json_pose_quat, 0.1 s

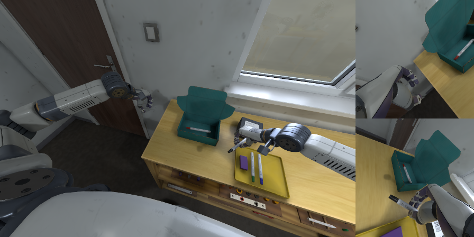R 492 -184 106, 1 2 -100, 69 73 2, 9, tips 15 33 125, 24 56 126, 6 57 125, -10 43 56, -22 42 51. L 513 313 191, 0 0 -100, -99 17 0, 26, tips 15 -26 124, 23 -67 125, 6 -68 125, -10 -40 66, -22 -39 59. Base. Camera 125 22 628, 63 19 -75, 29 -96 0
{"right": {"position": [0.492, -0.184, 0.106], "rotation": [0.000, -0.371, -0.929, -0.011], "gripper": 0.009, "thumb": [0.015, 0.033, 0.125], "index": [0.024, 0.056, 0.126], "middle": [0.006, 0.057, 0.125], "ring": [-0.010, 0.043, 0.056], "little": [-0.022, 0.042, 0.051]}, "left": {"position": [0.513, 0.313, 0.191], "rotation": [0.002, 0.644, -0.765, -0.001], "gripper": 0.026, "thumb": [0.015, -0.026, 0.124], "index": [0.023, -0.067, 0.125], "middle": [0.006, -0.068, 0.125], "ring": [-0.010, -0.040, 0.066], "little": [-0.022, -0.039, 0.059]}, "base": [0.000, 0.000, 0.000]}

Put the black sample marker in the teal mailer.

{"right": {"position": [0.507, -0.138, 0.112], "rotation": [-0.001, -0.458, -0.889, -0.011], "gripper": 0.000, "thumb": [0.018, 0.051, 0.120], "index": [0.022, 0.047, 0.123], "middle": [0.006, 0.050, 0.122], "ring": [-0.010, 0.043, 0.055]}, "left": {"position": [0.513, 0.313, 0.190], "thumb": [0.015, -0.027, 0.124], "ring": [-0.010, -0.040, 0.067], "little": [-0.021, -0.039, 0.060]}}
